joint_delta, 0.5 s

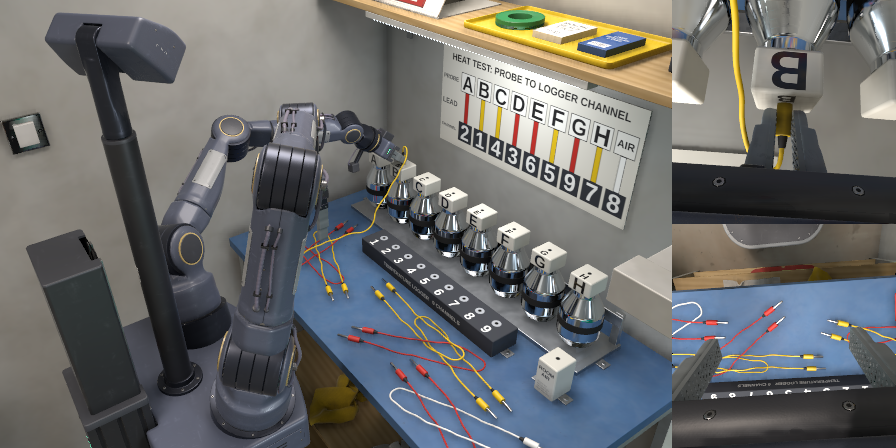R joints -49 20 5 94 -14 82 57, 309 33 345, 0 0 -100, 0 100 0, 110. L joints 30 58 49 56 -76 35 20, 787 324 227, 77 -2 -64, 2 100 0, 13. Torso joints 512. Base. Camera -215 -931 1030, 44 72 -54, 83 -55 -5

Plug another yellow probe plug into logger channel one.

R499499500501500500501500 L575387542628582558467512 B500500500
